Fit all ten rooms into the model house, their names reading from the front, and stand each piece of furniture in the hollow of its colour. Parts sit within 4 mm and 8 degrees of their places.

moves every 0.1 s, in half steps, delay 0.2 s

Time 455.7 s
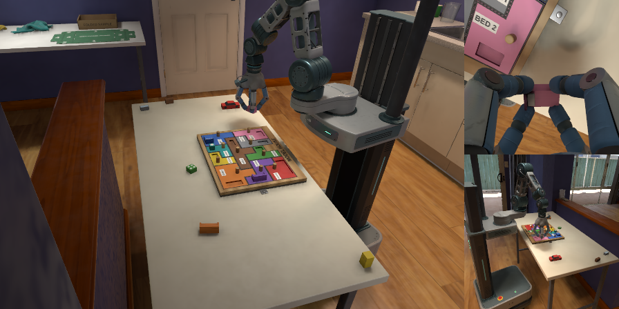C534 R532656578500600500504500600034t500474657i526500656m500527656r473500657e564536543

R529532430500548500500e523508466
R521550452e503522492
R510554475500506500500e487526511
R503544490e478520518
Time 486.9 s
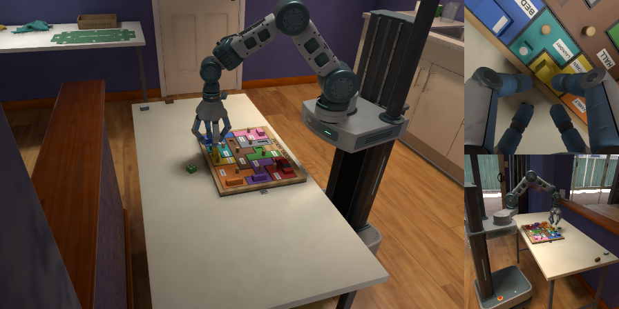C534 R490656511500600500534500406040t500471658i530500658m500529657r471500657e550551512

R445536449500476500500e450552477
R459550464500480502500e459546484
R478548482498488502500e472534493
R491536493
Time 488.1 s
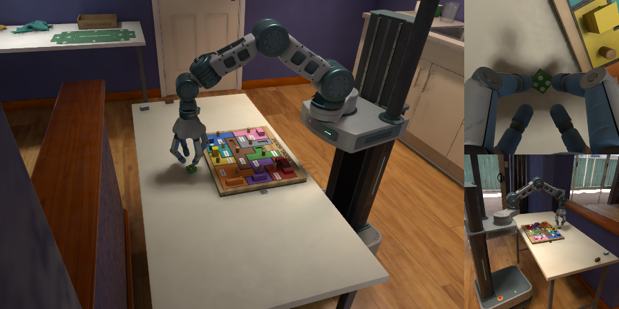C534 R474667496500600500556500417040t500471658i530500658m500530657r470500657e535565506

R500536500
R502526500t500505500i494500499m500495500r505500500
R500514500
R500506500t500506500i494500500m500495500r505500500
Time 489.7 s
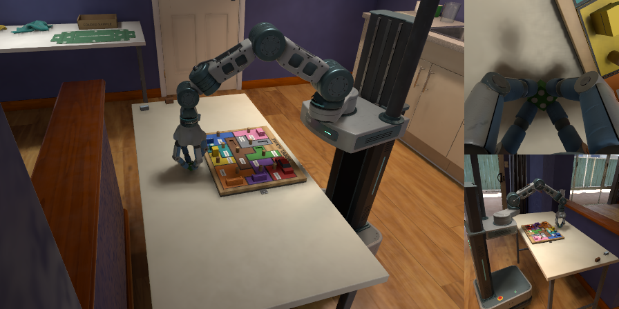C534 R474669496500600500556500417023t500480657i521500657m500522657r479500657e535565506

R573446535500510500500
R590468545500518498500e579450511
R596484549500522498500e577456513
R598496549502524498500
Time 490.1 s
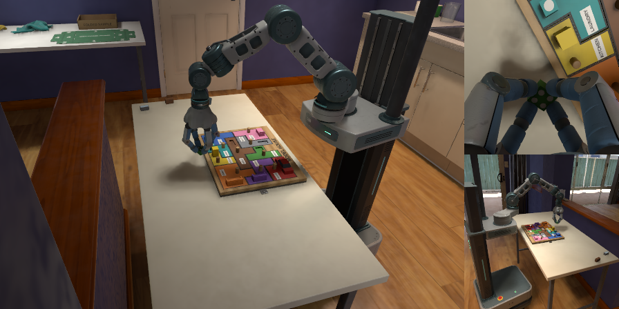C534 R485657501499600499552500415023t500480657i521500657m500522657r479500657e544555508

R598500549502524498500
R600500549500524498500
R600500549500524498500
R598502549500524498500
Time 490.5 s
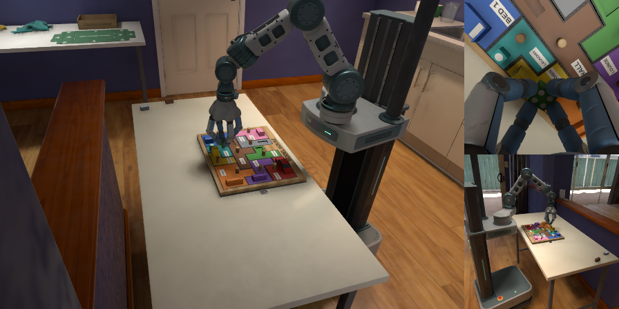C534 R506656512499600500537500407023t500480657i521500657m500522657r479500657e560546511

R596506547500524498500
R594514547500522498500
R586526544502518498500
R562542530502510498500
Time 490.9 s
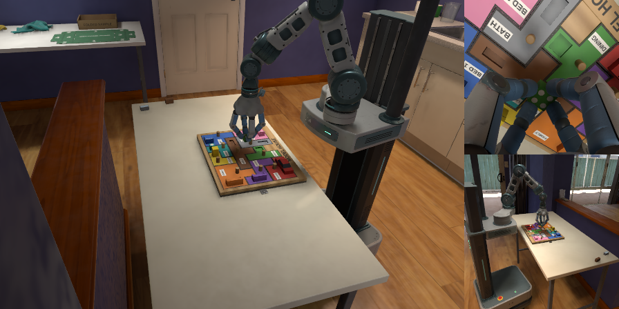C534 R529657524500600499518499402023t500480657i521500657m500522657r479500657e576539515

R533554515
R511548507e473518512
R504534504500500500500
R502518500
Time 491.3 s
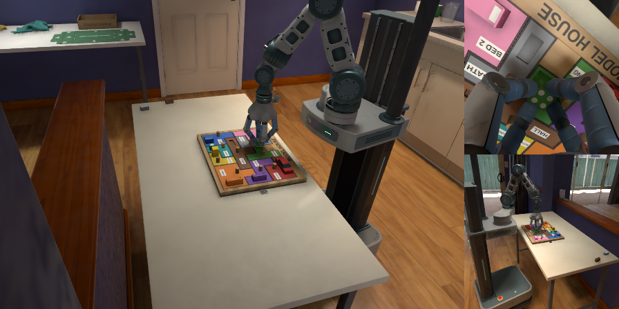C534 R537667528500600500513500401023t500480657i521500657m500522657r479500657e574541518

hold
hold
hold
R498500500500496500500
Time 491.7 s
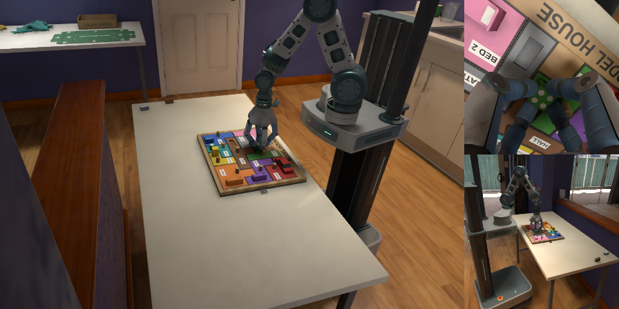C534 R538670528500600500513500401023t500480657i521500657m500522657r479500657e572542519

R498502500500494500500
R500506502
R500508502
R500506500
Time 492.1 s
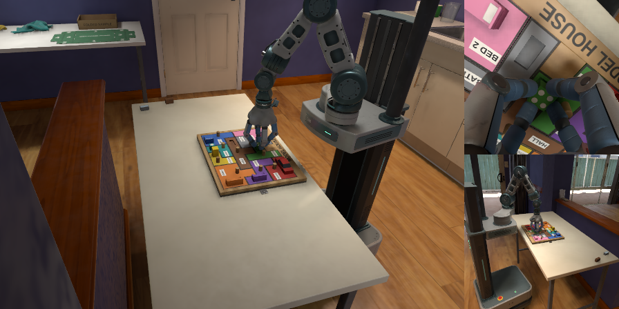C534 R537670528500600500516500401023t500480657i521500657m500522657r479500657e572542519

hold
hold
hold
Rt500507497i489501496m500488495r510501496
Rt500502499i496500498m500496498r504500498
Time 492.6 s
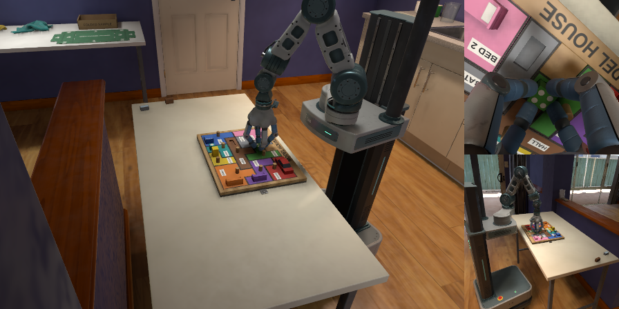C534 R537671528500600500516500401024t500480657i521500657m500522657r478500657e571543519

R500498500t500499500i501500500m500501500r499500500
R500496500t500497500i503500500m500503500r497500500
R500494500t500495500i505500500m500505500r495500500
R500492500t500490500i509500500m500509500r491500500
R500482500t500492500i507500500m500506500r494500500
R500468500i505500500m500504500r495500500
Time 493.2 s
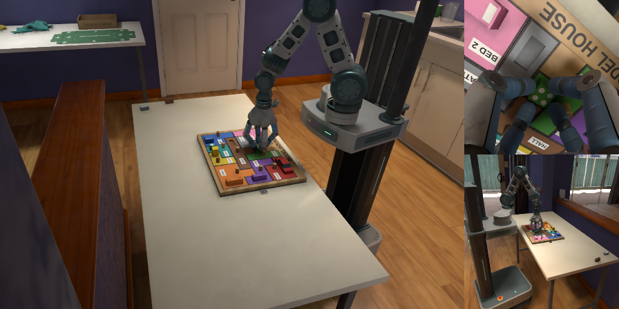C534 R537670528500600500516500401035t500473657i527500657m500528657r473500657e572542519

R500446500t500495500i506500500m500505500r494500500
R500432502
R500440502
R500456500
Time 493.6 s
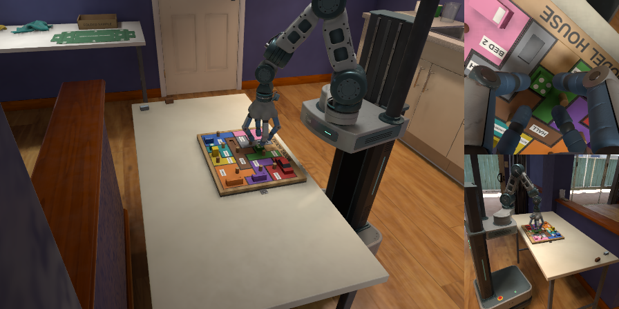C534 R537659528500600500516500401049t500466657i534500657m500534658r466500657e581538516

R498478500
hold
R500500500
hold
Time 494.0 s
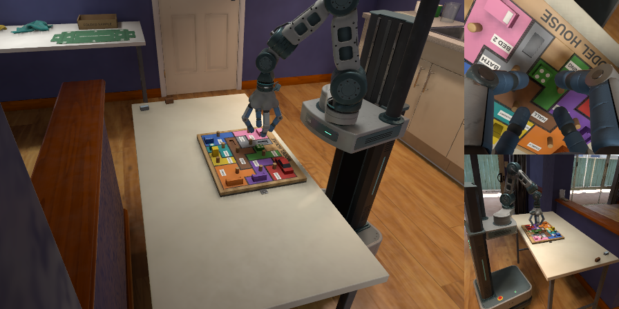C534 R537654528500600500516500401051t500465657i535500657m500535658r465500657e586536515

hold
B494500493
B484500481
B473501467
R502498504 B463502455
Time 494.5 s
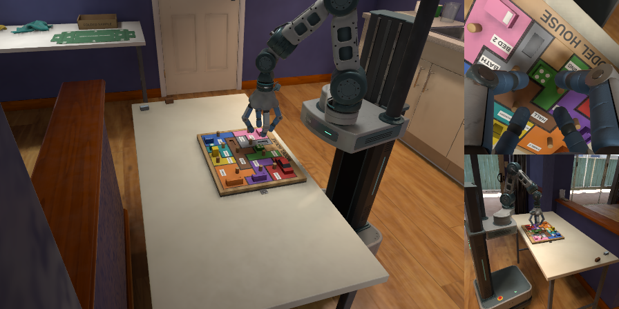C534 R538654530500600500515500401051t500465657i536500657m500535658r464500657e587536517

B454502445
B447503438
B442504431
B439504427
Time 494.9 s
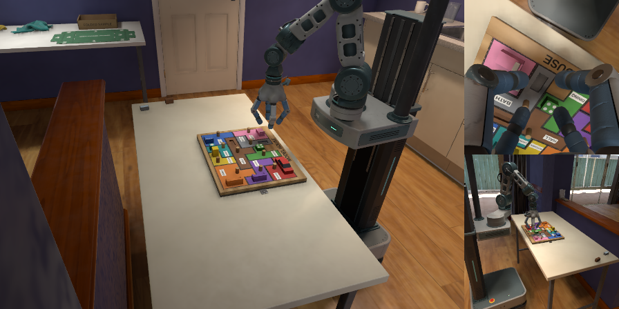C534 R549654547500600500502500400051t500465657i536500657m500535658r464500657e595536527

B438504428
R502500500 B439504429
B442504432
B448503439
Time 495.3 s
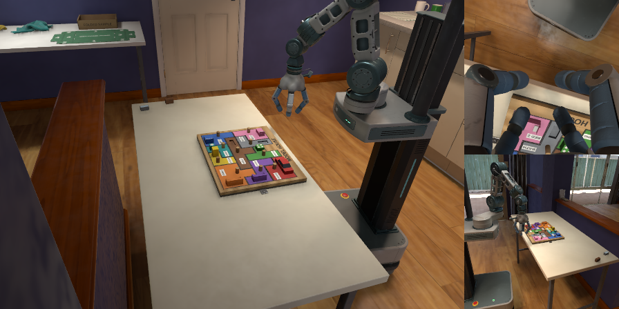C534 R574654574500600500480500402051t500465657i536500657m500535658r464500657e614536545

B455503448
B463502457
B473501470
R498500498 B484501483
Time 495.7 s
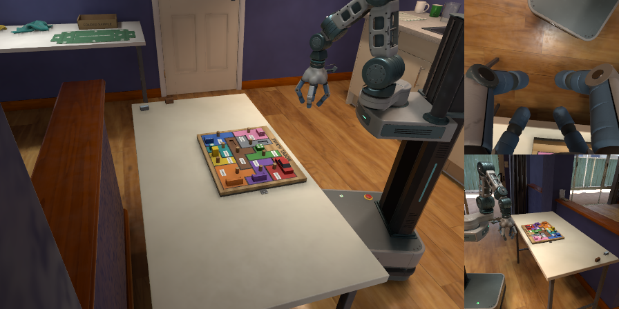C534 R602654594500600500460500408051t500465657i536500657m500535658r464500657e637536558

B495501493
B506501496
B515501493
R496502500 B524500486
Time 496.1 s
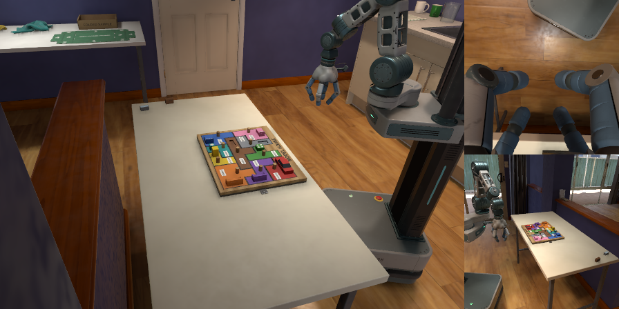C534 R609653597500600500456500410051t500465657i536500657m500535658r464500657e640536559

B532500479
B540499475
R500500502 B547499472
R500500502 B553499470
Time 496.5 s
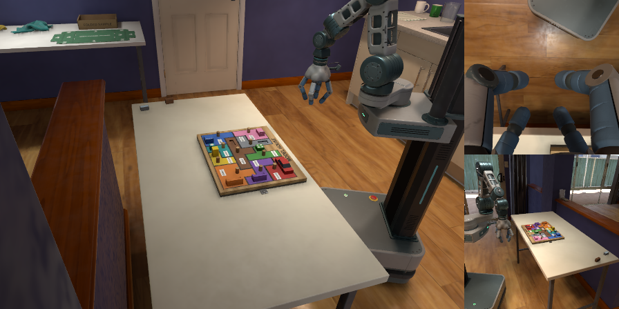C534 R600654601500600500454500411051t500465657i536500657m500535658r464500657e631536561

B558498469
B563498466
B566498466
B568498465
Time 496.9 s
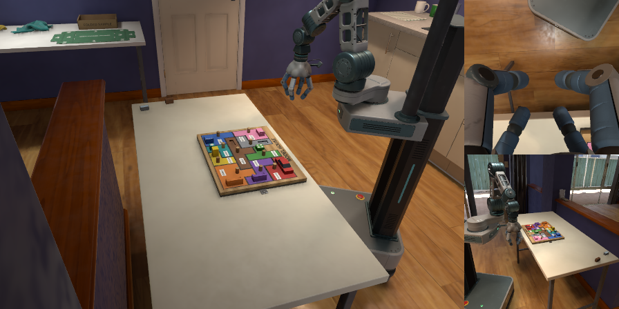C534 R578654615500600500445500416051t500465657i536500657m500535658r464500657e600536574

B569497464
B568497465
B567497467
B564497469
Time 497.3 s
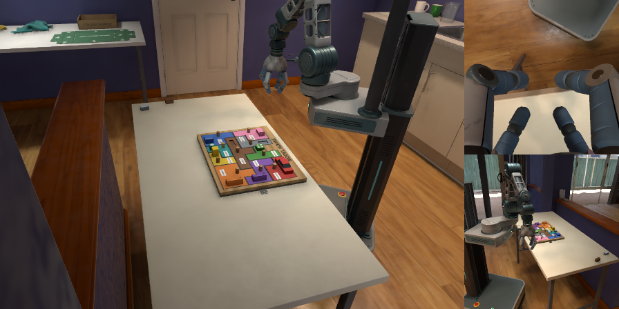C534 R556654630500600500438500422051t500465657i536500657m500535658r464500657e579536585

B560498471
B555498475
B549498477
B542499480
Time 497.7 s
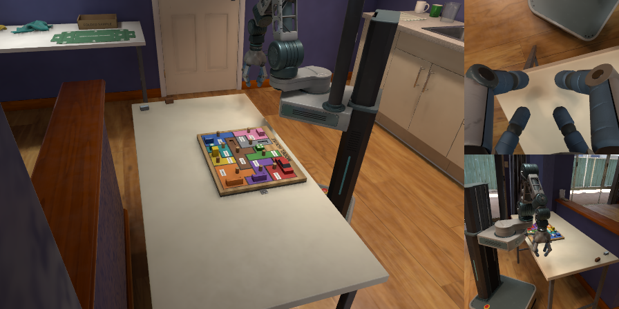C534 R532654651500600500430500429051t500465657i536500657m500535658r464500657e548536606

B535499486
B527499488
B518499491
B509499497
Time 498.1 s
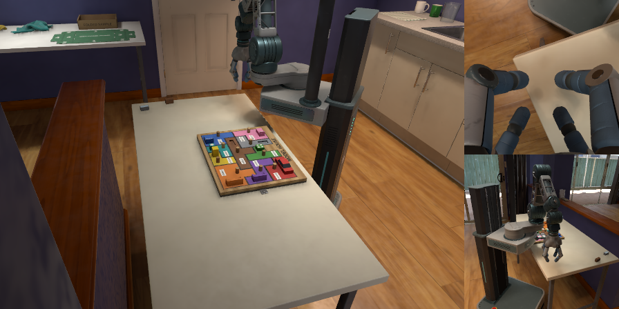C534 R520654663500600500426500433051t500465657i536500657m500535658r464500657e534536617

hold
hold
hold
hold
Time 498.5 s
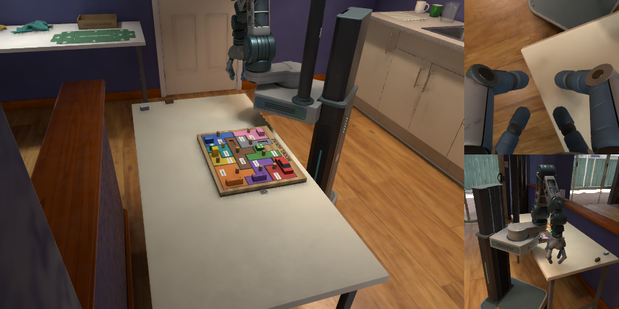C534 R518654666500600500425500434051t500465657i536500657m500535658r464500657e532536618

B500500500
R496500502
R487498509
R476496516500498500500
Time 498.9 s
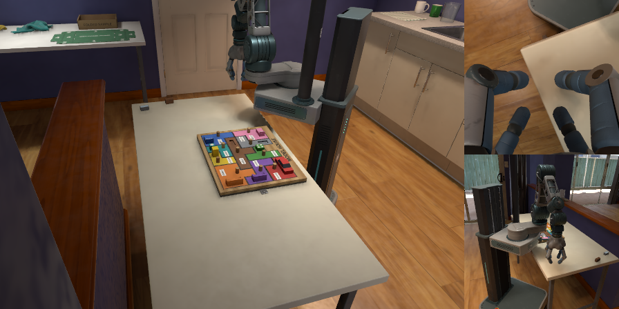C534 R518654666500600500425500434051t500465657i536500657m500535658r464500657e532536618

R464496525500496500500
R449496529500496500500
R433494532500494500500
R418494535500494500500
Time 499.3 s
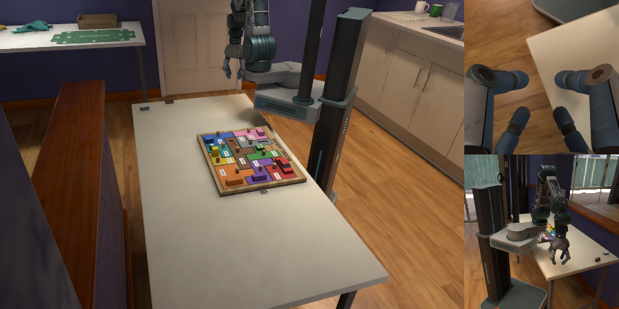C534 R510653671500600500426500432051t500465657i536500657m500535658r464500657e529537622

R406494533500494500500
R393494530500492502500
R382494521500490502500e448518537
R370494512500490502500e443520535
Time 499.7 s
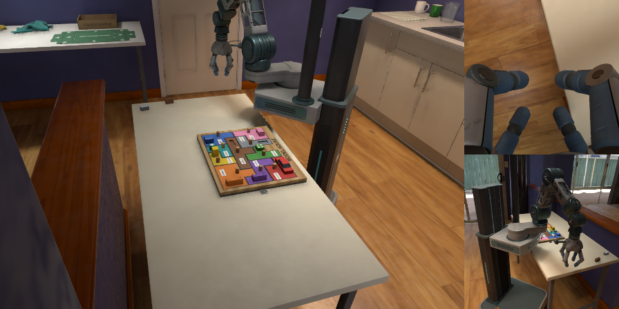C534 R490651677500600500430500429051t500465657i536500657m500535658r464500657e520541630

R363496501502490502500e435526528
R359498485502490502500e432532520
R356498469500490502500e430534514
R358500455500490502500e429538505
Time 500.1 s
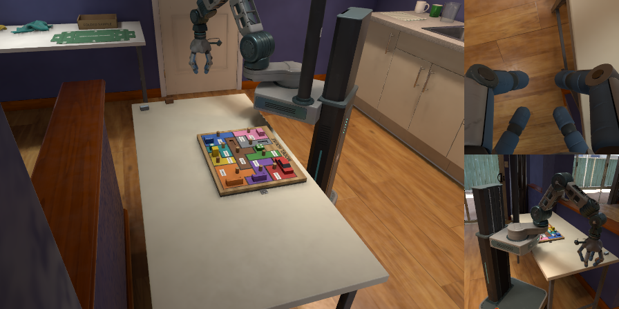C534 R462650677500600500435500424051t500465657i536500657m500535658r464500657e506547636

R363502441500490502500e430540497
R372504426500490502500e433542490
R383504415500490502500e440540480
R396504406500490502500e446540475
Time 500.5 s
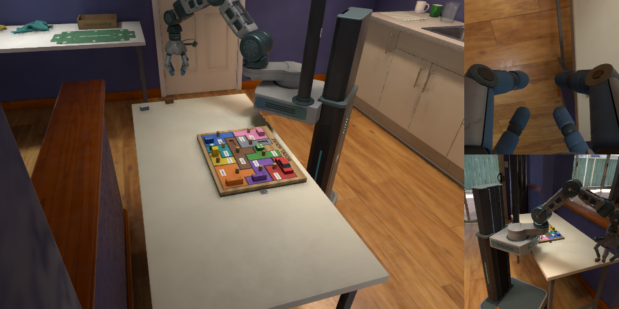C534 R433651665501600500441500419051t500465657i536500657m500535658r464500657e491555636

R411506399500490502500e453540469
R425506399500492502500e461538468
R441506402500492502500e469534467
R454506407500492502500e475530468
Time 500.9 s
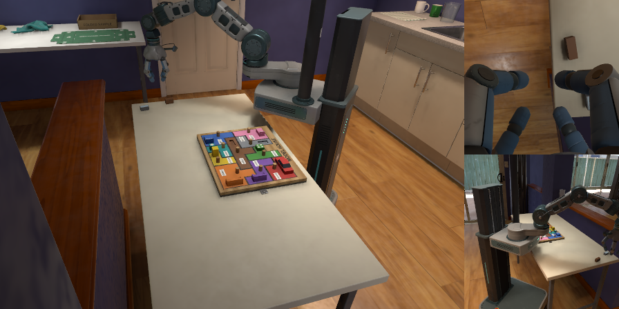C534 R416652647501600500446500416051t500465657i536500657m500535658r464500657e482562631

R466506416500494502500e481526470
R475506425500494502500e486522475
R483504440e490520481
R488502455498496500500e493518485
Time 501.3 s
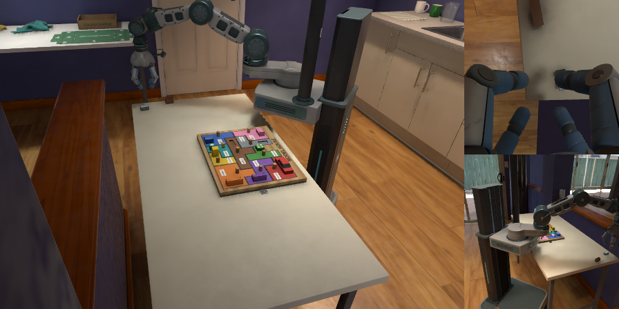C534 R406653626500600501451501413051t500465657i536500657m500535658r464500657e476571623

R493502471e495512489
R496502484e500506496
hold
hold
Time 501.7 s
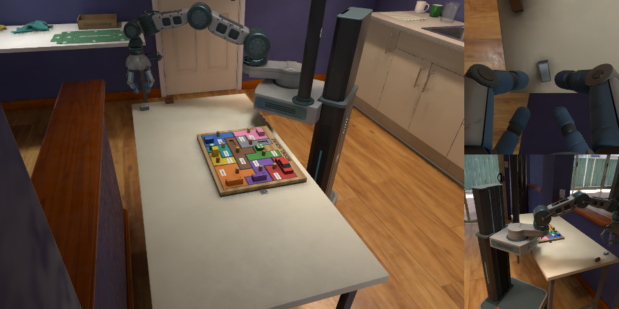C534 R404654619500600500452500412051t500465657i536500657m500535658r464500657e475574620

hold
hold
R500510502i499500500m500499500r501500500
R500524502
R500540500500500502500
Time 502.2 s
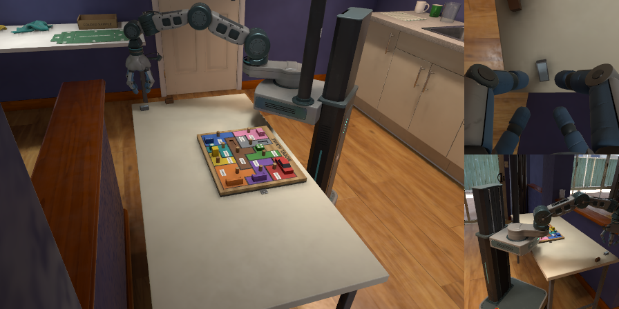C534 R404654619500600500452500412051t500465657i536500657m500535658r464500657e475574620

R502548500
R502542500
R500530502
R500516500
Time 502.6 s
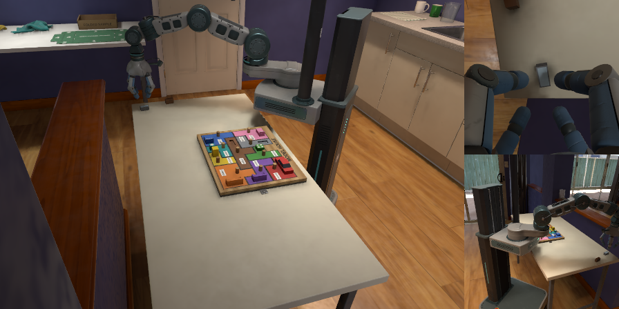C534 R404662619500600500452500412050t500465657i535500657m500535657r465500657e474577620

hold
hold
hold
R500506500502496500500
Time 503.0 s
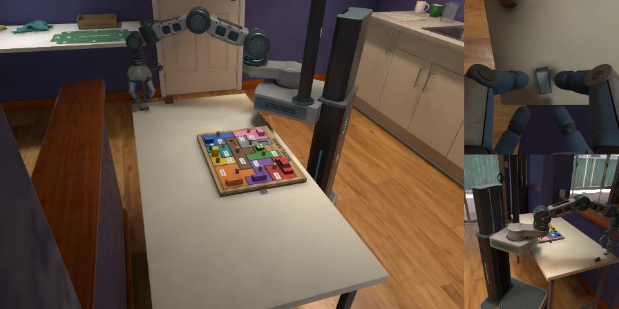C534 R404665619500600500452499412050t500465657i535500657m500535657r465500657e473578620

R500512500502492500500
R502520498500486500500
R502524498500482500500
R502528496500482500500
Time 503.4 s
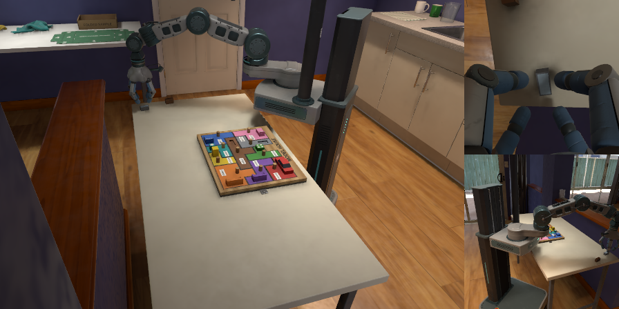C534 R404668619500600500457500410050t500465657i535500657m500535657r465500657e473579620

R502528496500484500500t500505500i495500500m500495500r504500500
R502526498
R502522500t500505500i495500500m500495500r504500500
R500514500t500505500i495500500m500495500r504500500
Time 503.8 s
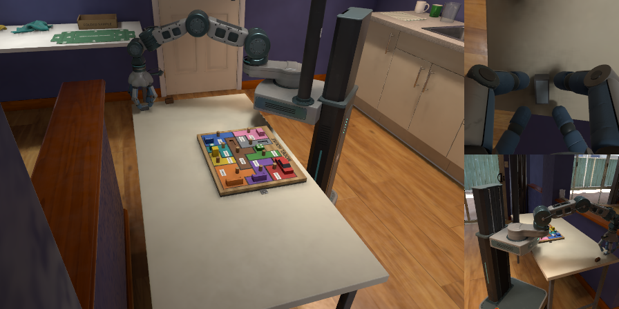C534 R405674618500600500467500406044t500469657i531500657m500531657r468500657e472581620

Rt500505500i495500500m500495500r504500500
Rt500505500i495500500m500495500r504500500
R500500500t500505500i495500500m500495500r504500500
Rt500500499i501500500m500495500r504500500
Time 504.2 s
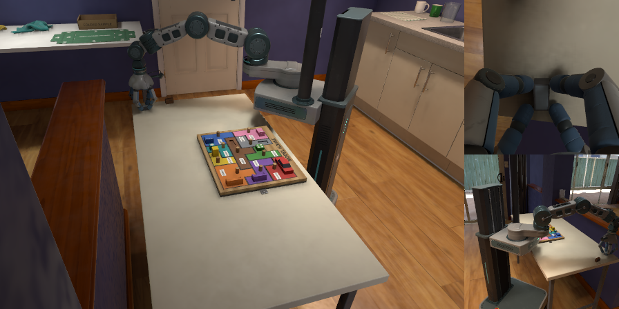C534 R405675618500600500467500406033t500474658i526500658m500526658r472500657e472582620

Rt500503499i496500499m500496499r503500499
Rt500507497i490500496m500491496r508500497
Rt500511496i484500493m500486493r513500494
R500498500i484500492m500485492r514500493
R500484500t500510496i485500493m500486493
R502464500r513500494
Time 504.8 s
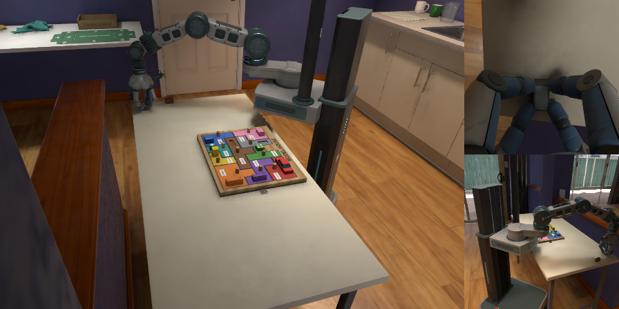C534 R405675618500600500467500406028t500476657i524500657m500523657r474500657e472582620

R508436497
R521420490
R547428472
R574448459
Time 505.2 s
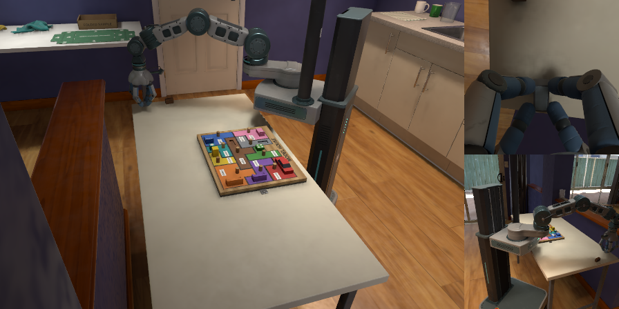C534 R406668618499600500467500406027t500476657i524500657m500523657r475500657e473577620

R591470448
R597486447500502498500
R598496445500504498500
R598498445
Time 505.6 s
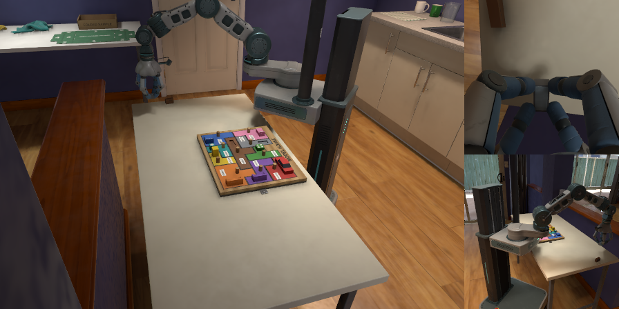C534 R419657610499600500467500406027t500476657i524500657m500523657r475500657e484559618

R598500443498502498500
R600500445498504498500
R598502445500504498500
R598500445
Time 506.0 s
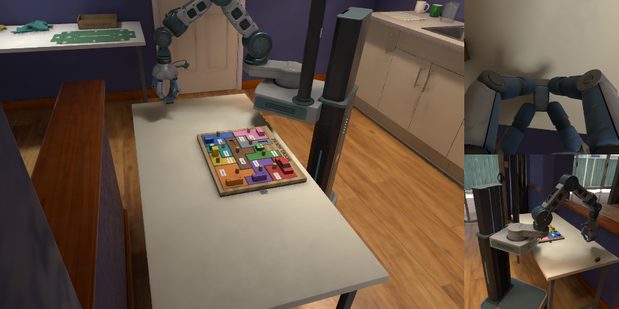C534 R440656598499600500465500406027t500476657i524500657m500523657r475500657e497548613

R598500445500502498500
R597500447500504498500
R595500447500504498500
R596500445
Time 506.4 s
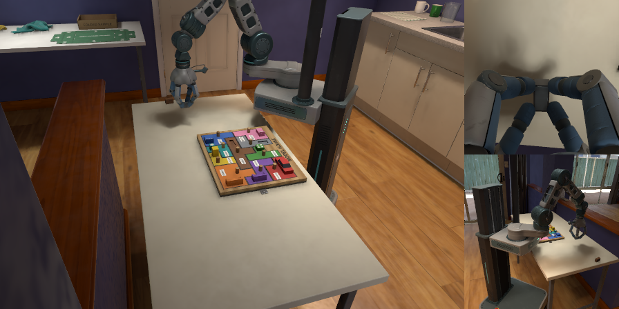C534 R463656585499600501462500407027t500476657i524500657m500523657r475500657e511540608

R598500445498502498500
R598500445498504498500
R596500445500504498500e537492491
R596500445500504500500e529498495
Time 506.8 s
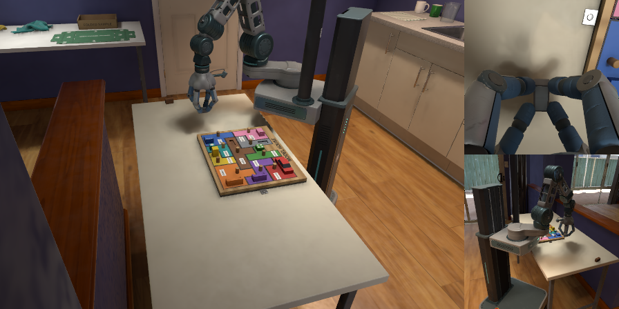C534 R481656575499600500460500408027t500476657i524500657m500523657r475500657e519537605

R595500447e525500494
R598500445498502498500e523502490
R598500445500504498500i486499494r513499495e522506484
R598500445500504498500i486499494r513499495e522508480
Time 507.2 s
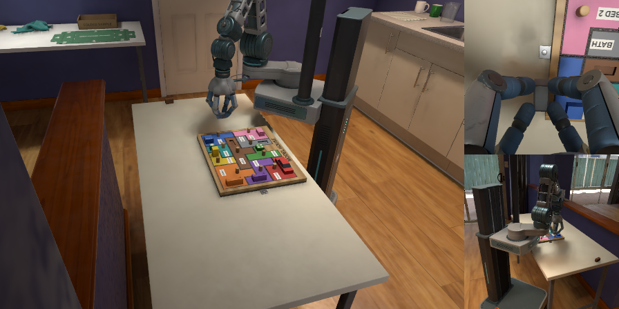C534 R502656564499600500458500409027t500476657i524500657m500523657r475500657e526536603

R598502445i486499494r513499495e523508470
R598506445498502498500i486499494r513499494
R594514444i486499494r513499494
R587524450500502500500i486498494r513498494
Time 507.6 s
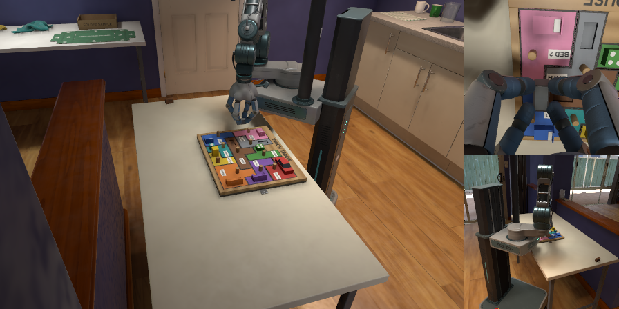C534 R525657551499600501456500410027t500476657i524500657m500523657r475500657e533537596

R562542464i486498493r513498494
R536554479i486498493r513498494
R513550493498500498500i486498493r513498494
R504536500i486498494r513498494
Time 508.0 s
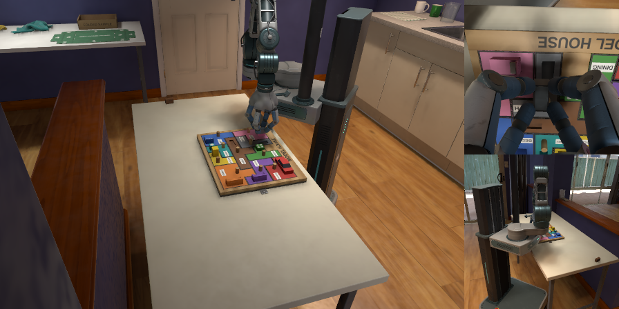C534 R540662542499600501454500411027t500476657i524500657m500523657r475500657e537539585

R500518502i486498494r513498494
Ri486498494r513498494
Ri486498494r513498494
Ri486498494r513498494
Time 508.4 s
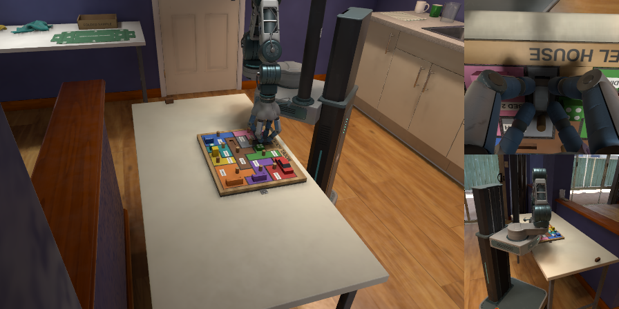C534 R542670541500600500454500411027t500476657i524500657m500523657r475500657e539543578

Ri486498494r513498494
R500500500i486498494r513498494
R502500500i486498494m501487494r513498494
R502504500i486498494m501487494r513498494
R502508500500498500500i486498494m501487494r513498494
R500510500i486498494m501487494r513498494
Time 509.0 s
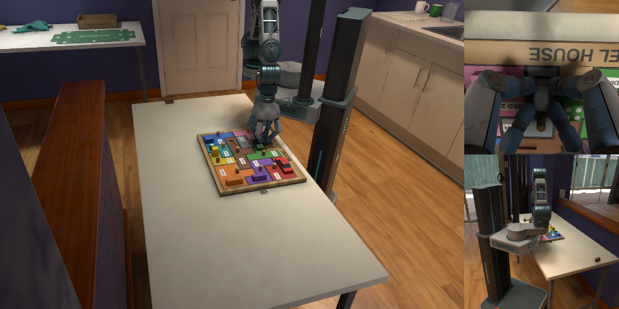C534 R542670541500600500454500411027t500476657i524500657m500523657r475500657e539543578

R500508500i486498493m501487494r513498494
Ri486498493m501487494r513498494
R500502500i486498494m501487494r513498494
Ri486498494m501487494r513498494
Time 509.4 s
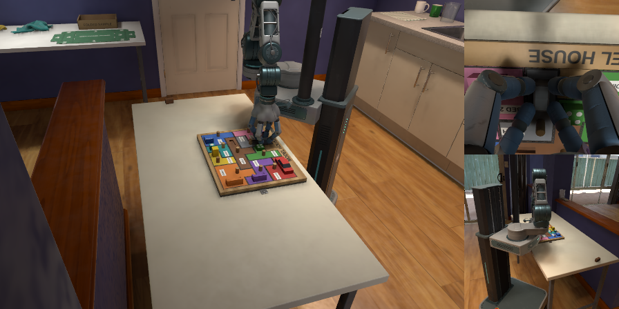C534 R542672541500600500455500411027t500476657i524500657m500523657r475500657e539544576

Ri486498494m501487494r513498494
Rt500507497i489498496m501490496r510498496
Rt500502499i496499499m500497499r503499499
R500498500t500499500i501500500m500501500r499500500
